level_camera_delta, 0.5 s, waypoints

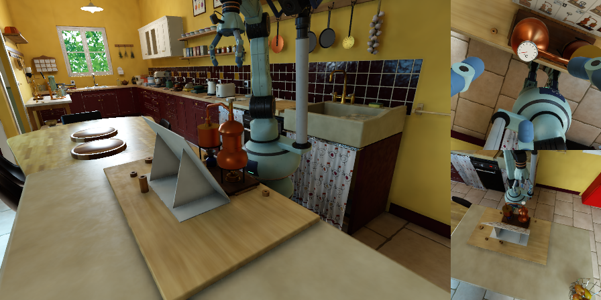R 20 -4 881, -3 99 -13, -40 11 91, 89, tips 0 -53 147, 45 26 146, -45 26 147. Base. Camera 477, -1 34 94, 100 4 0

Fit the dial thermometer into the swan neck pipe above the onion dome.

done
